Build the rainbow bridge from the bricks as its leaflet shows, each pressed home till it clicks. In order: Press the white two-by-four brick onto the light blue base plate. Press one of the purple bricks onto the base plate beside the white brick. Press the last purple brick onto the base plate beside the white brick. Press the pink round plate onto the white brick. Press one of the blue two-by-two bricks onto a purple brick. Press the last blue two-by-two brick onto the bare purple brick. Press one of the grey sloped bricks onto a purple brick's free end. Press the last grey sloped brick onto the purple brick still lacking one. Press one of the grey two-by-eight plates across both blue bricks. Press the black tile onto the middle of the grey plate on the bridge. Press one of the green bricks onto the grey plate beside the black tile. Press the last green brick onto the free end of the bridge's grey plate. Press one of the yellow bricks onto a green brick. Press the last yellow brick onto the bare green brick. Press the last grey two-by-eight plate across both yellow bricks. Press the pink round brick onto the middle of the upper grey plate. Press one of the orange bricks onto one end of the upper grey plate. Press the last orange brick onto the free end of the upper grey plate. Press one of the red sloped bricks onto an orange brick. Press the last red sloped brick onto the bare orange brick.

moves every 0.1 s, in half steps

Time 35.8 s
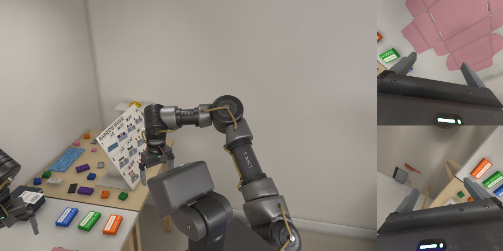C527 R474663459500600500420500440110e534585441 L376665385500600500420500440110e385587324

hold
R500496500 L500496500
R500488500e500488500 L500488500e500488500
R500474500e500474500 L500474500e500474500
R501460498e500460500 L500460500e500460500
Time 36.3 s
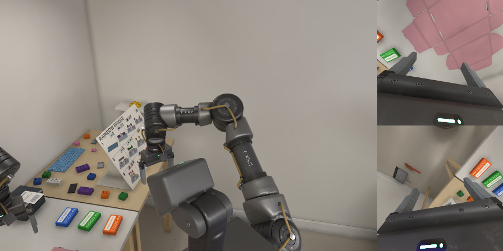C527 R474661459500600500420500440110e534583441 L376663385500600500420500440110e385584324

R501450498e501454498 L501450498e501454498
R501444498e500450497 L501444498e503450500
R500446500e500450497 L500446500e503450500
R500450500e498450499 L500450500e502452501
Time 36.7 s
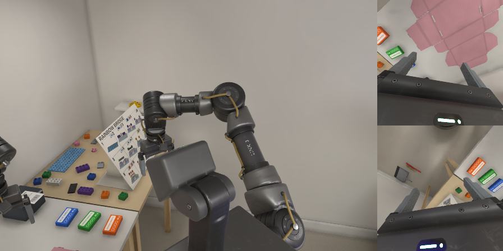C527 R474650459500600500420500440110e534573441 L376652385500600500420500440110e386575324

R500454500e500454500 L500454500e500454500
R500454500e500454500 L500454500e500454500
R500454500e500454500 L500454500e500454500
R500454500e500454500 L500454500e500454500
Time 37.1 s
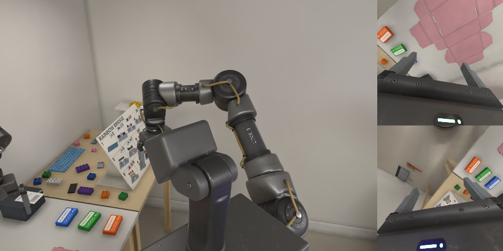C527 R474641459500600500420500440110e534564441 L376643385500600500420500440110e386565324

R500454500e500454500 L501454498e500454500
R500454500e500454500 L500456500e500454500
R500458500e502456501 L500458500e498456499
R500454500e500454500 L500454500e500454500
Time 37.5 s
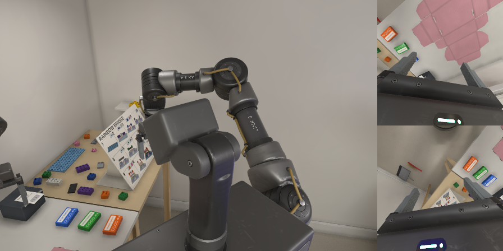C527 R474632459500600500420500440110e534555441 L376634385500600500420500440110e386556324

R501456498e502456501 L501454498e498456499
R501456498e502456501 L500456500e500456500
R501460498e500458503 L500460500e497458500
R500466500e501460506 L500468500e494460501
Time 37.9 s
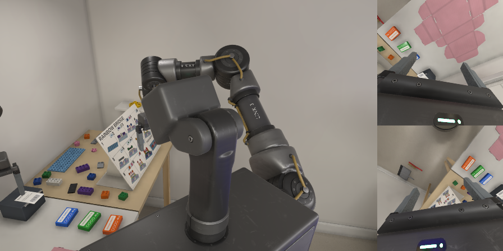C527 R474623459500600500420500440110e534546441 L376625385500600500420500440110e385548324

R499480502e499474504 L500478500e496474499
L500492500
hold
R500498500
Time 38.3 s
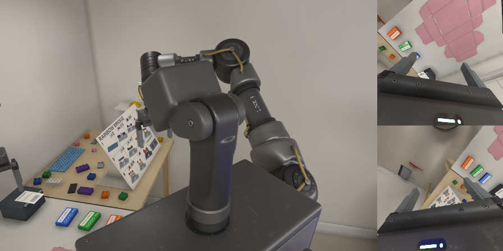C527 R474621459500600500420500440110e534543441 L376623385500600500420500440110e385544324

hold
hold
B500500498
B501500490
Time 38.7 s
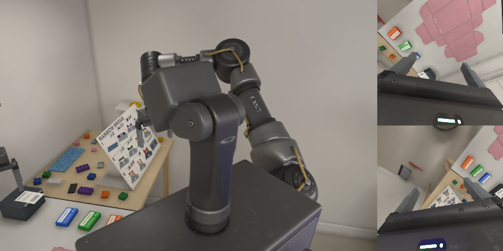C527 R475621459500600500420500440110e534543441 L376623385500600500420500440110e385544324

B502500478
R503500502 B502500465
R507500505 L504498505 B503500453
L507498504 B504500442
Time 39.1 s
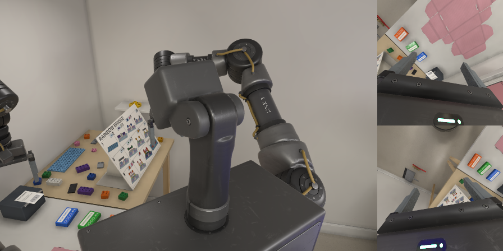C527 R488621463500600500415500448110e546543440 L382623399500600500415500448110e386544337

L505498503 B505500434
B505500429
B505500424
R503500499 L502498501 B505500424
